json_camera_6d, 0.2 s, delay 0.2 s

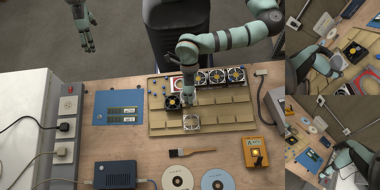R -156 -185 838, 20 38 90, -3 92 -38, 81, tips 13 -10 103, 18 89 104, 3 90 105. L 173 1 1008, 20 40 90, 2 -91 40, 57, tips 13 -4 104, 18 -74 105, 4 -74 105. Camera 1900, -20 -38 -90
{"right": {"position": [-0.156, -0.185, 0.838], "rotation": [0.979, -0.046, -0.197, -0.033, 0.925, -0.380], "gripper": 0.081, "thumb": [0.013, -0.010, 0.103], "index": [0.018, 0.089, 0.104], "middle": [0.003, 0.090, 0.105]}, "left": {"position": [0.173, 0.001, 1.008], "rotation": [-0.980, 0.065, 0.188, 0.017, -0.915, 0.404], "gripper": 0.057, "thumb": [0.013, -0.004, 0.104], "index": [0.018, -0.074, 0.105], "middle": [0.004, -0.074, 0.105]}}

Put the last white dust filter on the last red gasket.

{"right": {"position": [-0.156, -0.186, 0.838], "rotation": [0.979, -0.045, -0.196, -0.033, 0.924, -0.381], "gripper": 0.081, "thumb": [0.013, -0.010, 0.103], "index": [0.018, 0.089, 0.104], "middle": [0.003, 0.090, 0.105]}, "left": {"position": [0.149, -0.063, 1.037], "rotation": [-0.980, 0.087, 0.182, -0.007, -0.915, 0.403], "gripper": 0.042, "thumb": [0.013, -0.008, 0.104], "index": [0.018, -0.071, 0.105], "middle": [0.004, -0.074, 0.105]}}
